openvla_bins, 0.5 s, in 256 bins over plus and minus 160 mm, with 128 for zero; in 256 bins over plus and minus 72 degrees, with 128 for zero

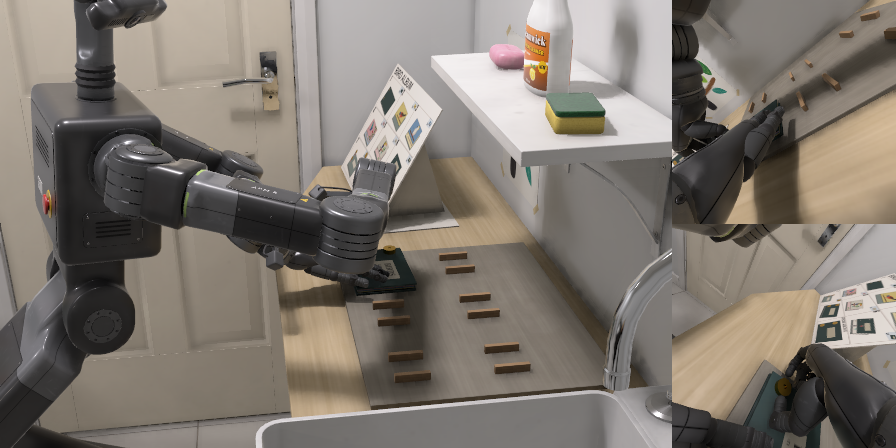R 44 60 1758, 3 92 40, -16 -39 91, 18, tips 17 24 107, 17 70 108, 6 43 74, -9 41 65, -21 38 58. L -1 148 1650, 25 87 43, -94 32 -11, 30, tips 56 -104 74, 26 -144 96, 4 -154 102, -18 -145 97, -40 -123 85. Base. Camera 1560, -3 -92 -40

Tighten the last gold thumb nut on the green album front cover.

127 130 130 125 44 92 47 128 128 128 128 128 128 128 128 128 128 128 128 128 128 129 128 128 128 128 128 128 39 128 128 128 128 128 128 128 128 128 128 128 128 128 128 128 128 128 128
